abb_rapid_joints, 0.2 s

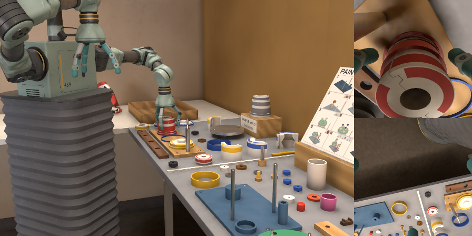R joints 118 41 -78 122 -103 130 130, 342 -170 370, 0 0 -100, 0 100 0, 142, tips 0 -82 147, 71 41 147, -71 41 147. L joints 68 89 -88 134 -132 89 61, 285 405 59, 3 -1 -100, 77 64 2, 99, tips 0 58 147, 50 -28 147, -49 -28 146. Torso joints 381. Base. Camera 1159 -1138 473, -46 86 -21, 89 46 -2
T_ROB_R: MoveAbsJ [117.6,41.4,-77.9,121.5,-102.6,130.0,129.6], vmax, fine, tool0;
T_ROB_R: g_MoveTo 142.1;
T_ROB_R: Set_thumb [0.0,-81.8,146.7];
T_ROB_R: Set_index [70.7,40.8,146.7];
T_ROB_R: Set_middle [-70.7,40.8,146.7];
T_ROB_L: MoveAbsJ [67.9,89.4,-88.3,134.5,-131.8,88.6,60.9], vmax, fine, tool0;
T_ROB_L: g_MoveTo 98.8;
T_ROB_L: Set_thumb [0.0,58.0,146.5];
T_ROB_L: Set_index [49.8,-28.3,146.7];
T_ROB_L: Set_middle [-49.5,-28.2,146.3];
Set_torso [380.6];
Set_base [0.0,0.0,0.0];

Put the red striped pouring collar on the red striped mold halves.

T_ROB_R: Set_index [70.7,40.8,146.8];
T_ROB_L: MoveAbsJ [71.5,90.5,-84.2,135.9,-129.0,96.0,56.9], vmax, fine, tool0;
T_ROB_L: g_MoveTo 99.8;
T_ROB_L: Set_thumb [0.0,58.8,146.5];
T_ROB_L: Set_index [50.5,-28.9,147.0];
T_ROB_L: Set_middle [-50.1,-28.7,146.2];
Set_base [0.2,0.0,0.0];
